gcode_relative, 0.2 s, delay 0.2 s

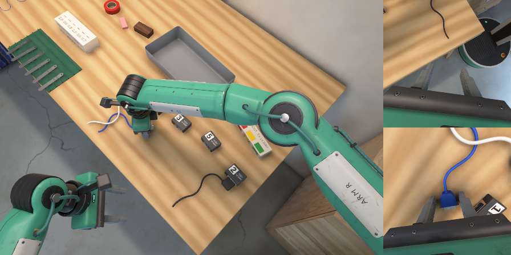R 784 -125 13, 0 0 -100, 82 -58 0, 47. L 605 64 124, -29 -41 -87, -82 57 1, 56. Camera 427 7 799, 30 -28 -91, -65 -76 2

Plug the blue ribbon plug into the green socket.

T1 G91 G1 X-0.5 Y0.1 Z-0.6 A0.0 B0.0 C0.0 S6.8
